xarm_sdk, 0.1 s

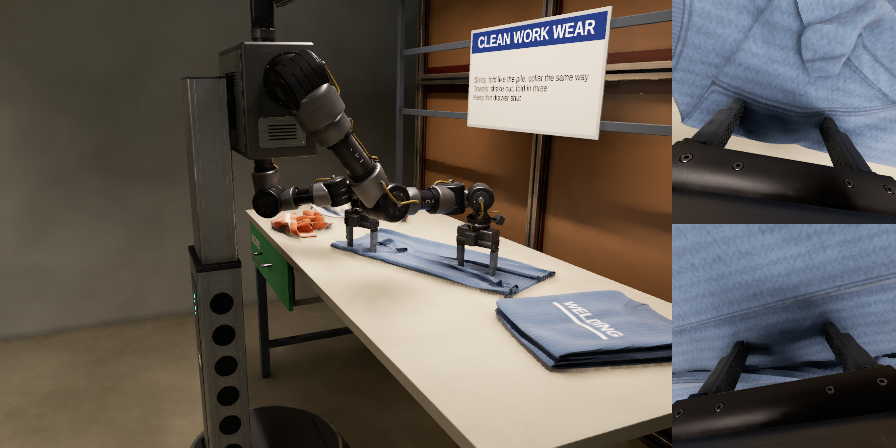R 591 -212 835, 0 0 -100, 42 -91 0, 90. L 368 103 838, 1 0 -100, 42 -91 0, 90. Base. Camera -286 -1445 1340, 33 91 -24, 94 -35 -1
right.set_servo_cartesian([590.8, -211.6, 834.7, 180.0, 0.0, 24.8])
right.set_gripper_position(697)
left.set_servo_cartesian([368.2, 102.8, 838.4, 179.9, -0.3, 25.0])
left.set_gripper_position(696)
base.move(0.0, 0.0, 0.0)

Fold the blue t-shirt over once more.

right.set_servo_cartesian([596.8, -203.7, 833.6, 180.0, 0.0, 29.3])
left.set_servo_cartesian([350.9, 92.9, 837.3, 179.9, -0.3, 29.0])
